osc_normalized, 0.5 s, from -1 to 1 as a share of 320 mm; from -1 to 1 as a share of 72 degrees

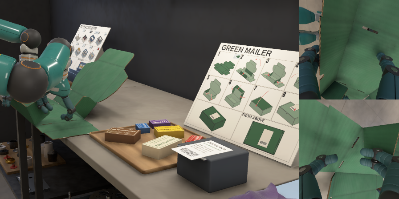R 482 -74 34, 3 35 -94, -51 81 28, 45, tips 0 -32 130, 12 30 131, -12 30 131. L 444 128 34, -19 -16 -97, 95 22 -22, 126, tips 0 73 145, 12 -72 146, -12 -72 147. Base. Camera 46 -1297 385, 53 81 -23, 84 -54 1

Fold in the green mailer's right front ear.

[-0.015, -0.019, 0.034, -0.008, 0.046, -0.067, 0.28, 0.000, 0.000, 0.000, 0.000, 0.000, 0.000, 0.000, 0.000, 0.000, 0.000, 0.000, 0.000, 0.000, 0.000, 0.000, -0.79, 0.000, 0.000, 0.000, 0.000, 0.000, 0.000, 0.000, 0.000, 0.000, 0.000, 0.000, 0.000]
